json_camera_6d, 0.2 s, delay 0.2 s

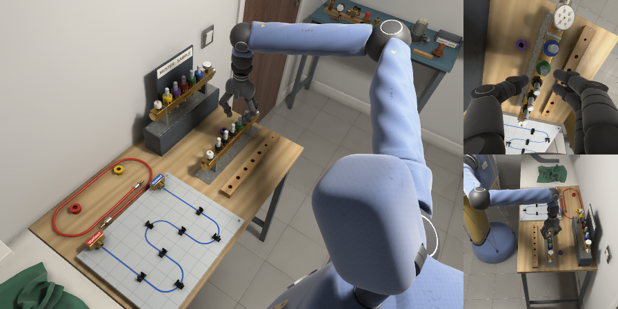R 24 -158 1394, -5 66 75, 95 25 -16, 45, tips 0 -34 176, 15 33 178, -15 34 178. Camera 1118, 9 -66 -75
{"arm": {"position": [0.024, -0.158, 1.394], "rotation": [0.296, -0.707, 0.642, 0.954, 0.253, -0.161], "gripper": 0.045, "thumb": [0.000, -0.034, 0.176], "index": [0.015, 0.033, 0.178], "middle": [-0.015, 0.034, 0.178]}}

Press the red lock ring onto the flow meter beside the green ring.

{"arm": {"position": [-0.029, -0.112, 1.336], "rotation": [0.433, -0.659, 0.615, 0.900, 0.356, -0.251], "gripper": 0.046, "thumb": [0.000, -0.035, 0.176], "index": [0.015, 0.033, 0.178], "middle": [-0.015, 0.033, 0.178]}}
